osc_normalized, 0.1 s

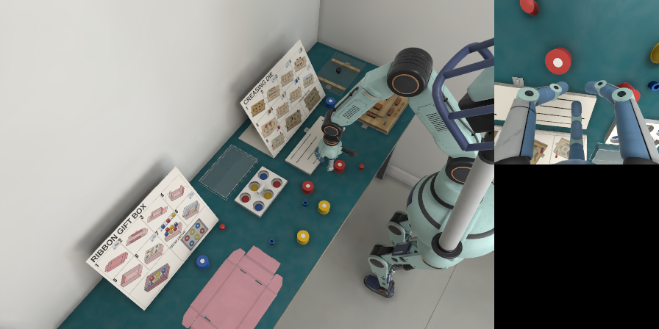R 406 79 70, 0 -1 -100, 36 93 -1, 31, tips 0 -24 146, 20 12 146, -20 11 146. Base. Camera 52 911 1443, 38 -39 -84, -80 -59 -8

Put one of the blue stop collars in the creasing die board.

[-0.009, 0.175, 0.004, 0.003, 0.003, 0.019, 0.56, 0.000, 0.000, 0.000, 0.000, 0.000, 0.000, 0.000, 0.000, 0.000, 0.000, 0.000, 0.000]
